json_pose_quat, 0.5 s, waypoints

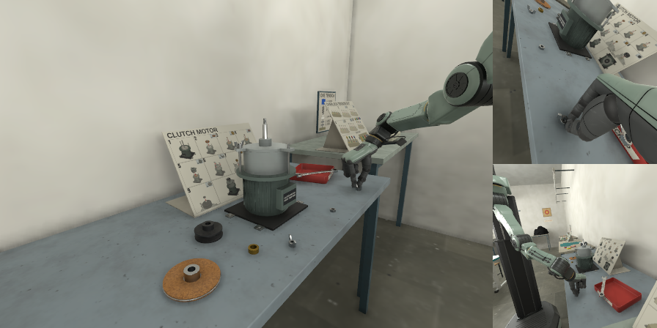R 536 352 25, 0 0 -100, -46 89 0, 0, tips 19 42 149, 22 62 150, 8 54 75, -14 52 67. Base. Camera -434 366 337, 88 42 -24, 42 -91 -4
{"arm": {"position": [0.536, 0.352, 0.025], "rotation": [0.000, 0.235, -0.972, -0.002], "gripper": 0.000, "thumb": [0.019, 0.042, 0.149], "index": [0.022, 0.062, 0.150], "middle": [0.008, 0.054, 0.075], "ring": [-0.014, 0.052, 0.067]}, "base": [0.000, 0.000, 0.000]}

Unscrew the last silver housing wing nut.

{"arm": {"position": [0.536, 0.351, 0.024], "gripper": 0.021, "thumb": [0.019, 0.026, 0.148], "index": [0.020, 0.084, 0.150], "middle": [0.008, 0.050, 0.085], "ring": [-0.014, 0.049, 0.078]}}
